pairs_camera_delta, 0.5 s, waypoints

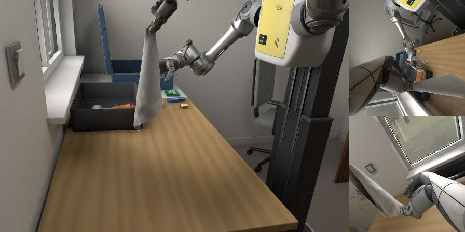R -55 -147 1117, -7 72 -69, -100 -7 3, 31, tips 15 27 135, 25 74 136, 7 74 136, -11 44 71. L -65 -277 893, -55 69 47, -36 31 -88, 0, tips 17 -43 135, 21 -54 135, 7 -48 134, -11 -46 60. Base. Camera 551, 5 -93 -36

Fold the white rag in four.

R: position x=-9 y=-5 z=+11 rotation rx=+0.7 ry=-2.3 rz=-1.0 grip=-1 thumb thumb_x=+0 thumb_y=+0 thumb_z=+0 index index_x=+0 index_y=+0 index_z=+0 middle middle_x=+0 middle_y=+0 middle_z=+0 ring ring_x=+0 ring_y=+0 ring_z=+0 | L: position x=+3 y=+1 z=+1 rotation rx=+2.8 ry=+14.4 rz=+10.3 thumb thumb_x=+4 thumb_y=-31 thumb_z=-14 index index_x=+0 index_y=+17 index_z=-7 middle middle_x=-2 middle_y=+11 middle_z=-7 ring ring_x=+0 ring_y=+0 ring_z=+0
